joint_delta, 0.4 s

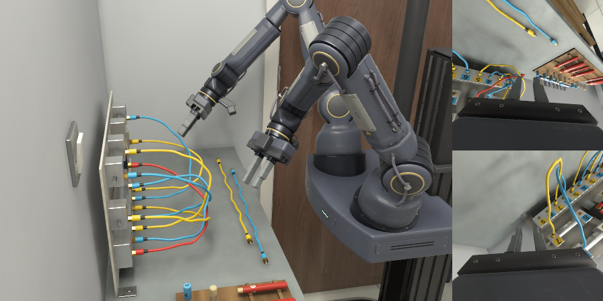R joints 17 18 -5 114 59 19 -56, 523 -288 168, 65 29 -70, 20 82 53, 23. L joints -21 38 36 125 -79 81 137, 381 66 171, 57 38 -73, -53 85 3, 23. Torso joints 504. Base. Camera 617 1055 727, -15 -89 -42, -99 17 0

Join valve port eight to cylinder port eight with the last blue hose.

R374540340508354401722500 L490528471494558539569500 B500500500
